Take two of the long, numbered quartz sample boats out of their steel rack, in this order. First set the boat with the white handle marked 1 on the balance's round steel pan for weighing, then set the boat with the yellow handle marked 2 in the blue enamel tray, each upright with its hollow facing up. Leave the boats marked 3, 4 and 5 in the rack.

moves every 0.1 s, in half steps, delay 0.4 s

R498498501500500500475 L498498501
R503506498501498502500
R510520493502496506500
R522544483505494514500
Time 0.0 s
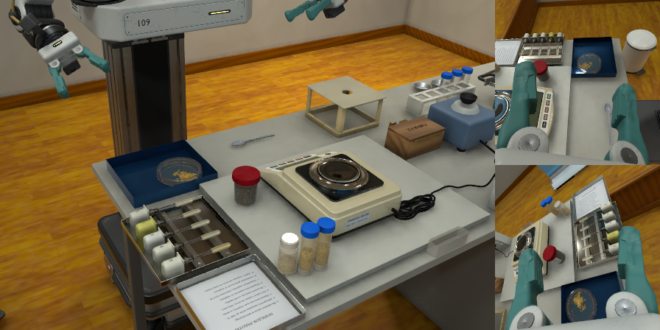C532 R431597471563536432423539449072e420504519 L529582531423538448457530585072e542509610

R535570473510492523500
R543590467514488527500
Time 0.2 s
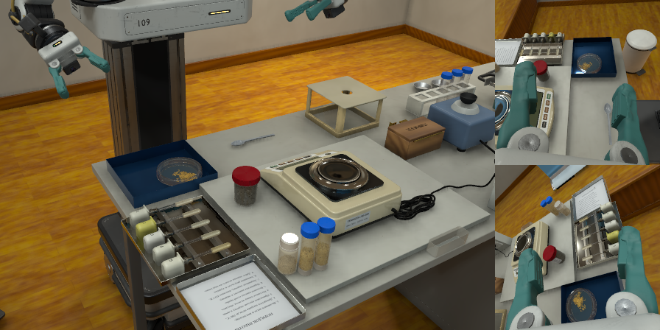C532 R431597471563536432423539449072e420504519 L529582531423538448457530585072e542509610

R546600465516488531500
R544604466514488532500
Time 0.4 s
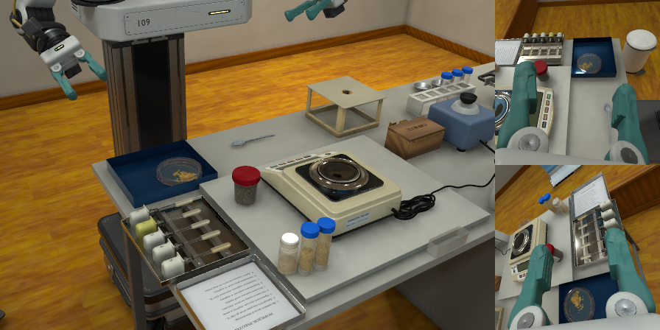C532 R432600470564539433423537448047e421505518 L529582531423538448457530585072e542509610

R544606466513488530500
R541604468512488529500
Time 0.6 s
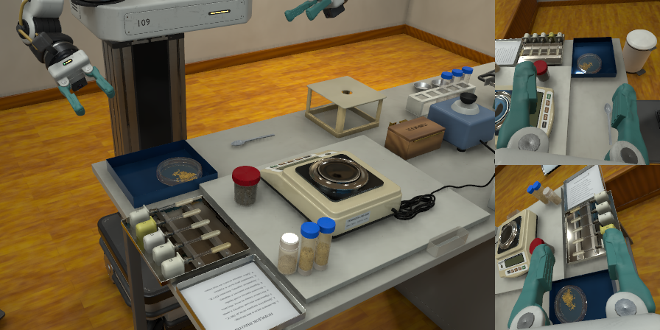C532 R436608467562546437422533447047e424508515 L529582531423538448457530585072e542509610

R540600470512490529500
R532582476511492524500
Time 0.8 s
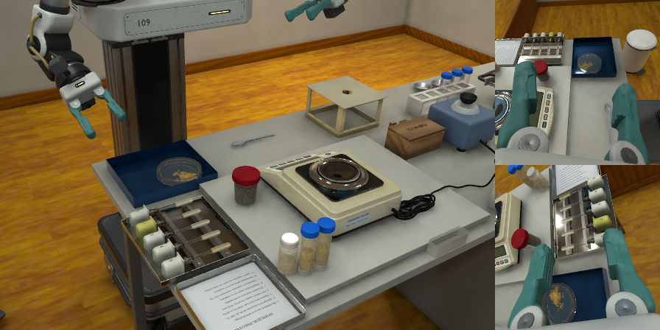C532 R441618463560556443421528445047e428514511 L529582531423538448457530585072e542509610

R522558483508494517500
R510530490
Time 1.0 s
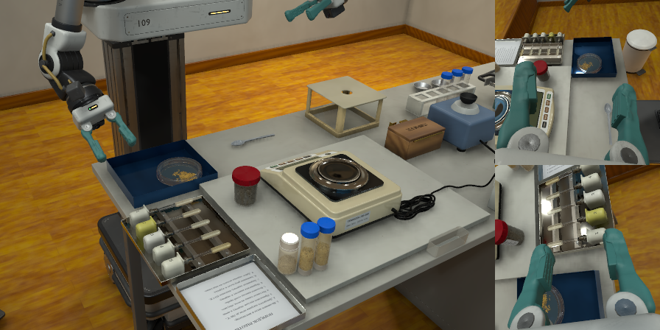C532 R445629459557564448422523442047e433520507 L529582531423538448457530585072e542509610

R503512498501500504500
hold
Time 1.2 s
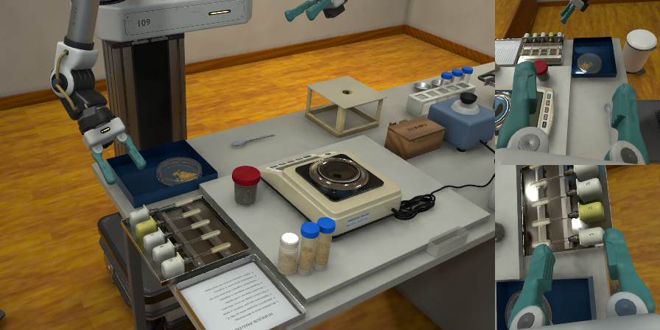C532 R449639456552571453422518440047e437527504 L529582531423538448457530585072e542509610

hold
hold
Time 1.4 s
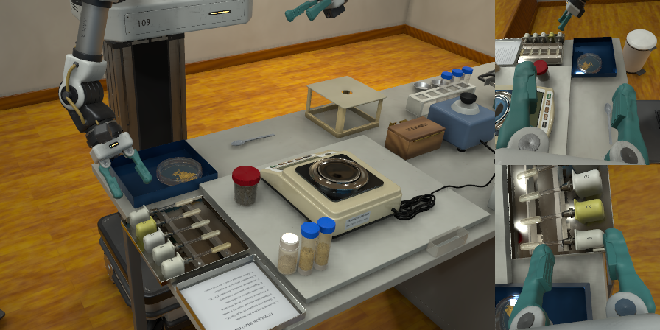C532 R451644454550574456423515439047e440532503 L529582531423538448457530585072e542509610

hold
hold
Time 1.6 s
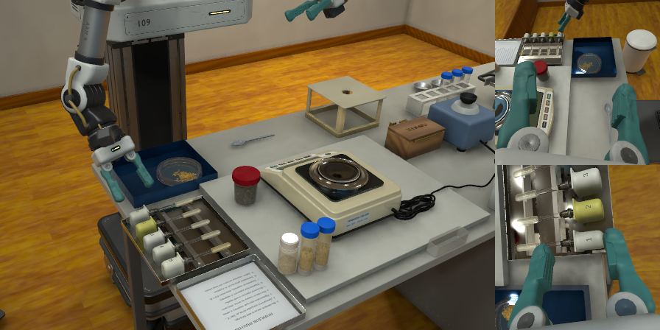C532 R452645454549575456422515439047e441534503 L529582531423538448457530585072e542509610

R496496501
hold
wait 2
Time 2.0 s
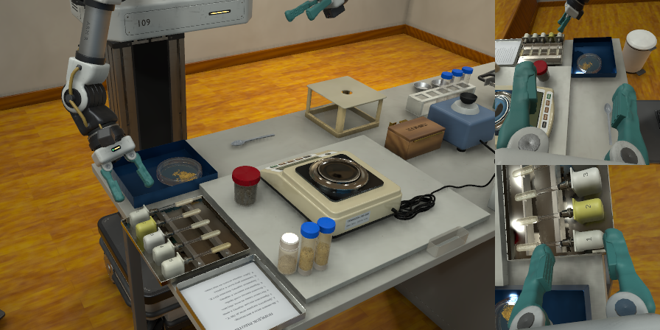C532 R452645454549575456422515439047e441533503 L529582531423538448457530585072e542509610

R498510501
R498522501
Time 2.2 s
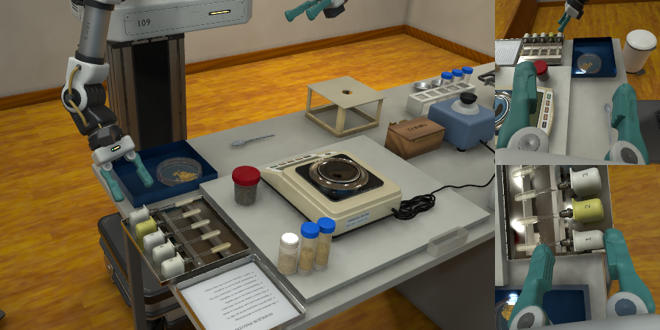C532 R451645454549575456422515439047e441533503 L529582531423538448457530585072e542509610

R502536499
R503544498e496542485
R503540498
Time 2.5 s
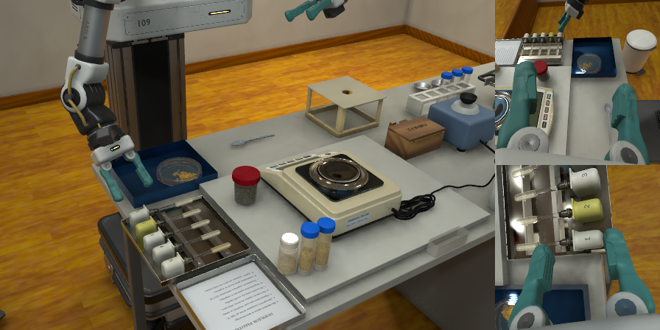C532 R451645454549575456422515439047e441533503 L529582531423538448457530585072e542509610

R503528498
R502512499
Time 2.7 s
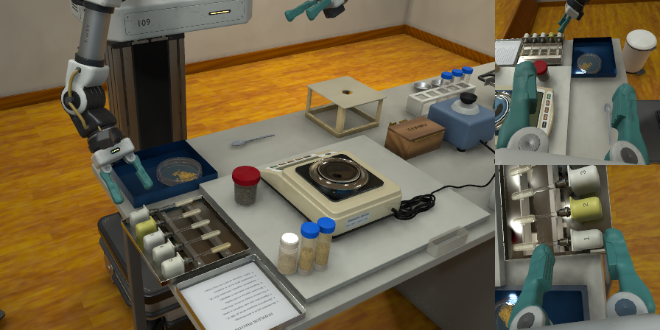C532 R451647454549575456422515439047e441535502 L529582531423538448457530585072e542509610

hold
hold
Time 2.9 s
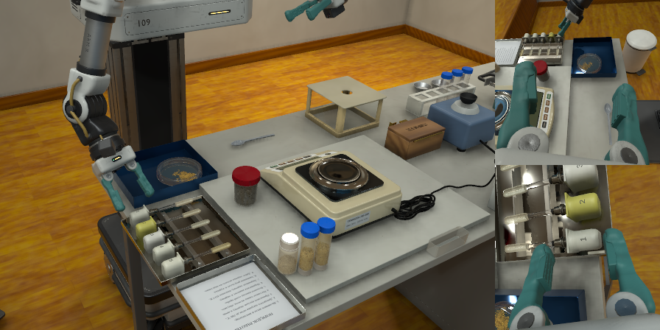C532 R452652454549575456422515439047e441539501 L529582531423538448457530585072e542509610

R500498503500500500481
hold
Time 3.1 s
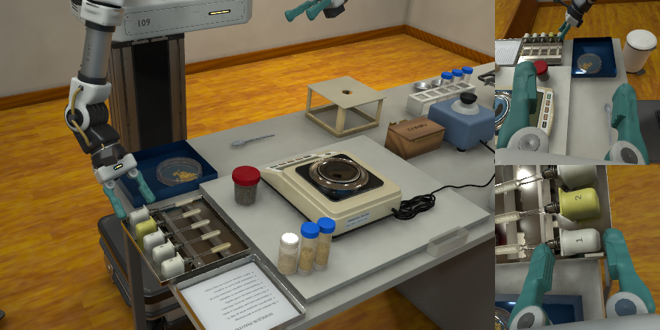C532 R452655453549575456422515439047e441542500 L529582531423538448457530585072e542509610

hold
hold
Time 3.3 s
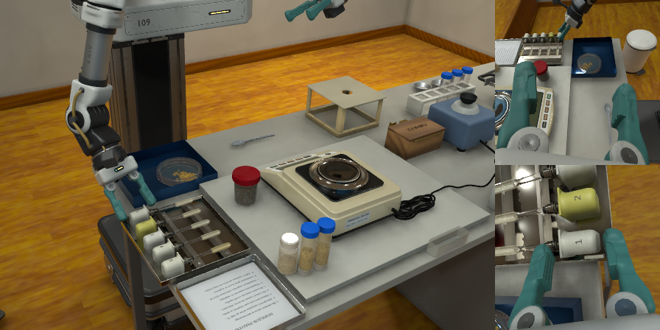C532 R452656453549575456422515439047e441543500 L529582531423538448457530585072e542509610

hold
hold
hold
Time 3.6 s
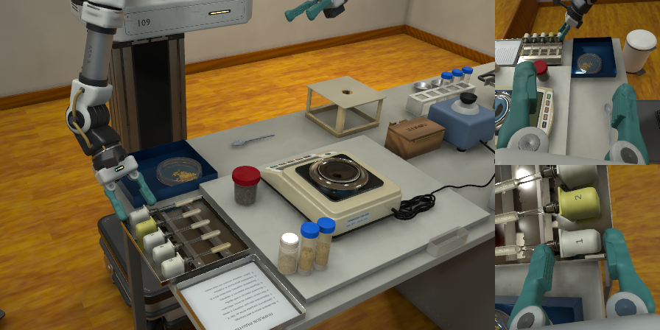C532 R453656453549575456422515439047e441543500 L529582531423538448457530585072e542509610

R498498501500500500493
R498498501500500500504
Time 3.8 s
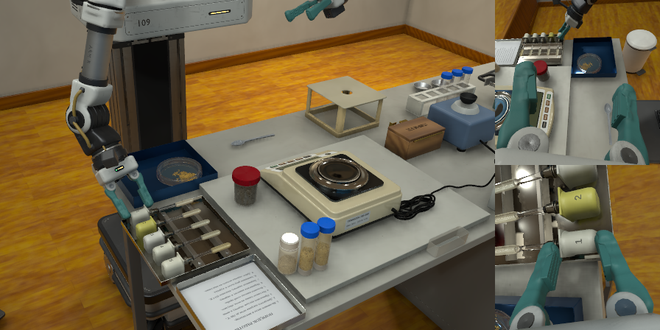C532 R452656453549575456422515439033e441543500 L529582531423538448457530585072e542509610

hold
hold
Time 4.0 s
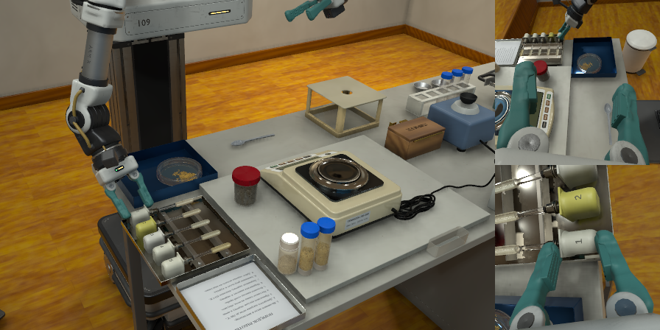C532 R453656453549575456422515439033e441543500 L529582531423538448457530585072e542509610

hold
hold
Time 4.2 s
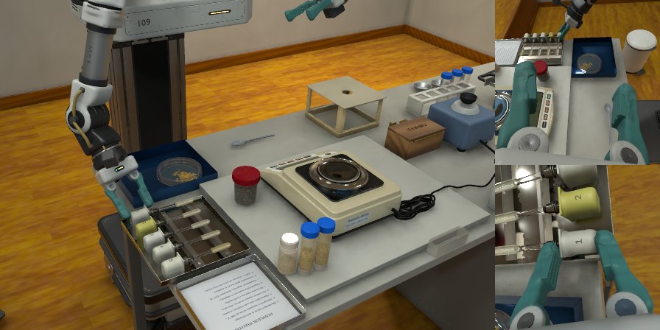C532 R452656453549575456422515439032e441543500 L529582531423538448457530585072e542509610

hold
R498486501
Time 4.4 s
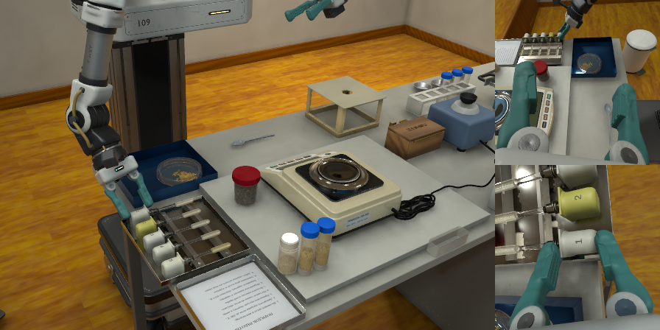C532 R452656453549575456422515439032e441543500 L529582531423538448457530585072e542509610

R498470501
R498444501
R501424502
R510404503
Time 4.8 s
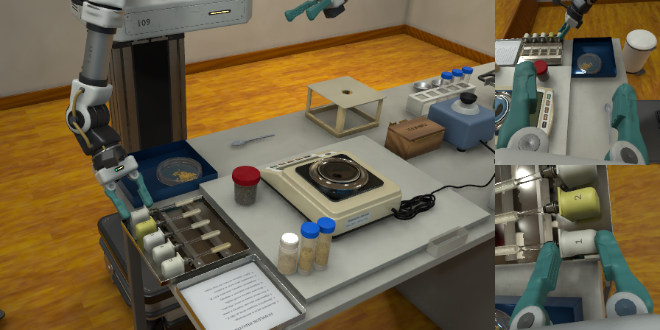C532 R452656453549575456422515439032e441543500 L529582531423538448457530585072e542509610

R524398505
R552410508
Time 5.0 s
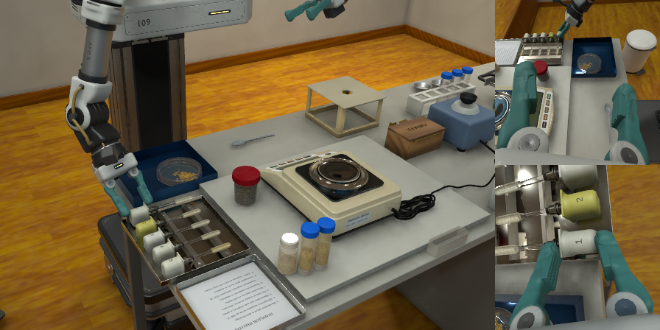C532 R452653453549575456422515439032e441540500 L529582531423538448457530585072e542509610

R580430512500498500500
R601454516
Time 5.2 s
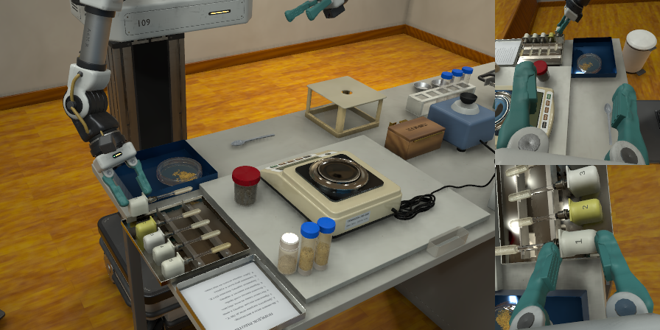C532 R452646453548575456422514439032e441534502 L529582531423538448457530585072e542509610

R609472517
R613486519499498498500
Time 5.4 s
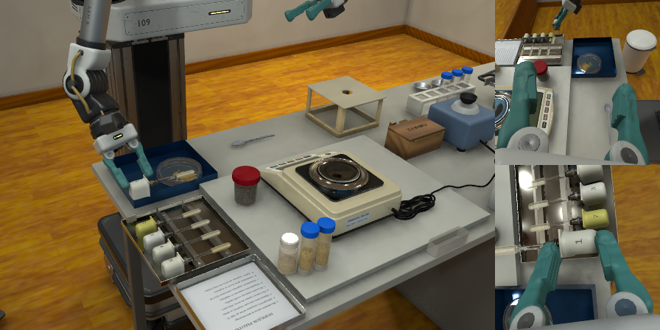C532 R454636454548575456422514439032e441525507 L529582531423538448457530585072e542509610

R613494519e539508521
R610498519
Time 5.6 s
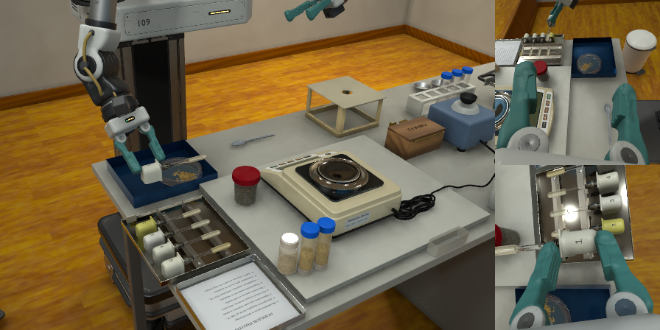C532 R462629455549575456422514439032e443519512 L529582531423538448457530585072e542509610

R612498518
R613498519500498500500
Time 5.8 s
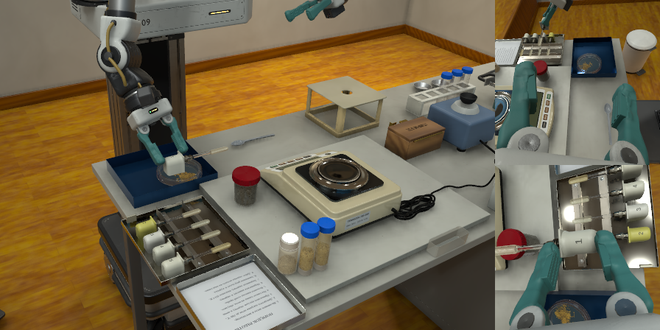C532 R473626456549576456422514439032e446517515 L529582531423538448457530585072e542509610

R611496520
R611496520
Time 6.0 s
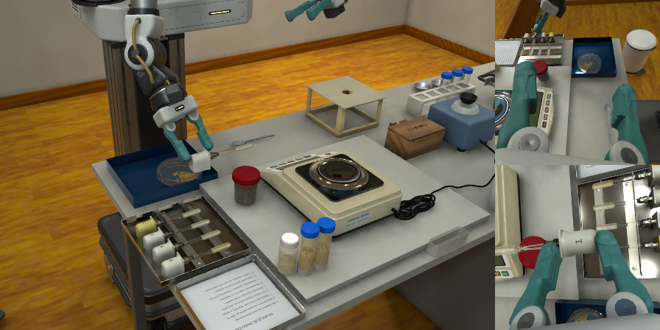C532 R484625458549575456423514438032e451517518 L529582531423538448457530585072e542509610

R610498519
R612496518499498498500
